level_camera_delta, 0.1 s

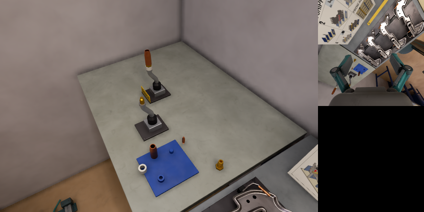R 394 210 20, 3 100 1, -31 1 -95, 96. Base. Camera 623, -5 71 71, 100 7 0

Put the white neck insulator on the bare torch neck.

R498500502500500500500 B532498546
